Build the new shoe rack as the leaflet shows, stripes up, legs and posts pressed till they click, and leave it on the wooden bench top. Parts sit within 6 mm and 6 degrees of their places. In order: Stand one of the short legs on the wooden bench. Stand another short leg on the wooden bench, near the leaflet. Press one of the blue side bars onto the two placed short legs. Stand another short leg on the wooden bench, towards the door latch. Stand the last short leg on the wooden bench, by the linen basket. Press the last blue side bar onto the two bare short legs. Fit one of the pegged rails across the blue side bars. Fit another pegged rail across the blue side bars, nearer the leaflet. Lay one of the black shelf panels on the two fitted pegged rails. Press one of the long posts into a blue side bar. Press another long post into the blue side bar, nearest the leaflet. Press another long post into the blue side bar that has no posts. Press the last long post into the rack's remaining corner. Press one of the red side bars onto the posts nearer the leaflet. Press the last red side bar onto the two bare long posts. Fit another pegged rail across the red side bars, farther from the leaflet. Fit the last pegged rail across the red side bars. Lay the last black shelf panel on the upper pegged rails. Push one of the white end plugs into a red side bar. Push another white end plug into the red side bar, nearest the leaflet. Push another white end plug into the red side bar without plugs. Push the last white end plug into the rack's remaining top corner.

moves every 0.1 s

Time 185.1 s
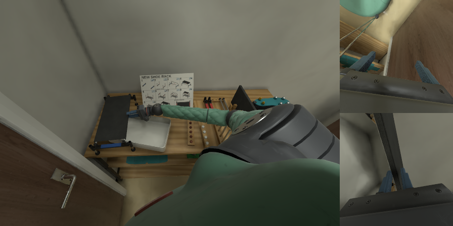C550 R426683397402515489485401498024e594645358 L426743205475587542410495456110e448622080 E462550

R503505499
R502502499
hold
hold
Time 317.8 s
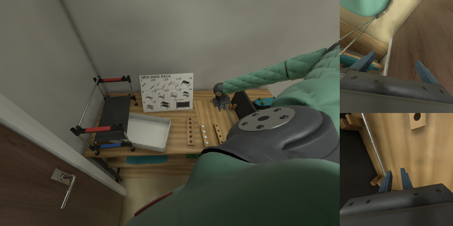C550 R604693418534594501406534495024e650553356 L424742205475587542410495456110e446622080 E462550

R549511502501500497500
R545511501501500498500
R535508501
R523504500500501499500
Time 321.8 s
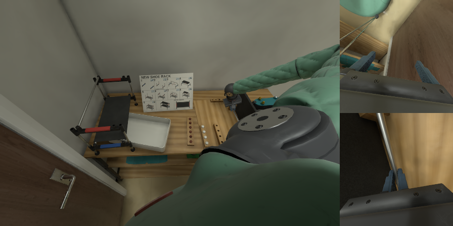C550 R622690419537593502407537496010e653548352 L424742205475587542410495456110e446622079 E462550

R500445498
R500445498500500500500
R499444499
R494447499e509481481
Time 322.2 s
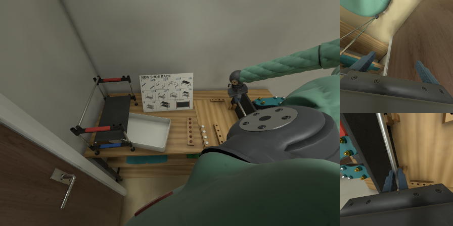C550 R622667419537593502407537496010e658535342 L424742205474587542410495456110e446622080 E462550

R487448499e508486483
R476452498e505492489
R467459498
R458468498
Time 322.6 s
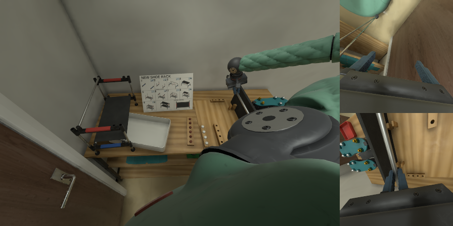C550 R610648418537593502407537496010e661531337 L424743205474587542410495456110e446622080 E462550

R452477497
R448484497500499500500
R446489497
R447493497499499500500
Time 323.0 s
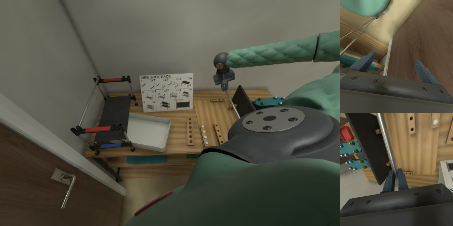C550 R588642417537593502407537495010e658537344 L424743205475587542410495456110e447622080 E462550

R446493497
R446493497
R446493496
R447493495
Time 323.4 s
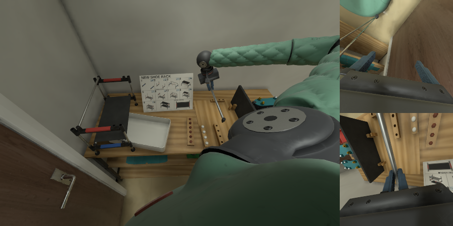C550 R565639416537593502407537494010e650549356 L425743205475587542410495456110e447622080 E462550

R447494495500499500500
R445494496
R447493497
R446493496500499500500
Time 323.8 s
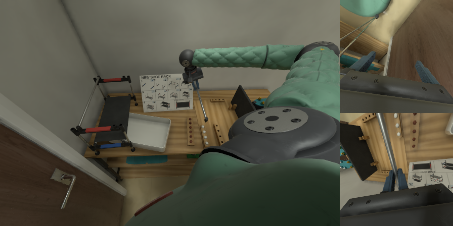C550 R541637415537593502407537493010e638563369 L425743205475587542410495456110e447622080 E462550

R446493495e463525529
R447493495e460524528
R446492496e457525527
R446493495499499500500
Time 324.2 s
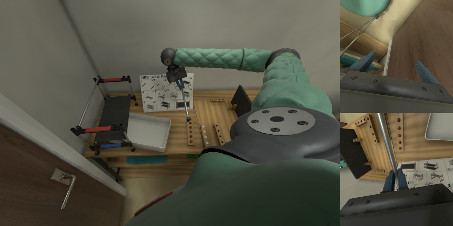C550 R517634413537593502408537493010e621574381 L425743205475587542410495456110e447622080 E462550

R447493495
R448493496e454508524
R447493496e452492526
R447492496e452483525
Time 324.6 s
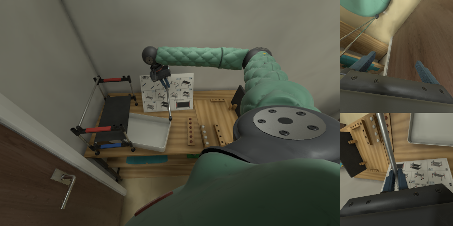C550 R494632412538593502408538492010e601578391 L425743205475587542410495456110e448622079 E462550

R445493495500499500500e447477525
R447493495e447474522
R447492496e447471519
R448492496500499501500e445469516
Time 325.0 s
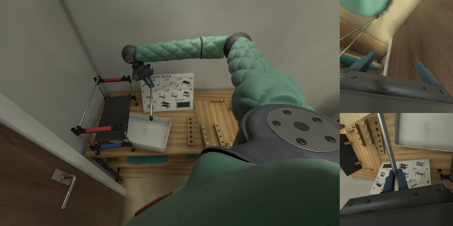C550 R471630411538592502408538491010e578566401 L426743205475587542410495456110e449622079 E462550

R447492496e446480512
R447493495e445486509
R448494495e445487506
R446494496e444492503
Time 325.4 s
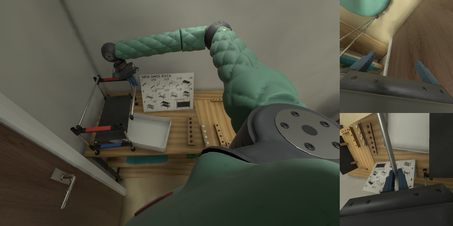C550 R447627409538593502408538490010e554558405 L426742205475587542410495456110e449622079 E462550

R447497496e444498501
R452505496500499500500e448505498
R457508497
R472510498
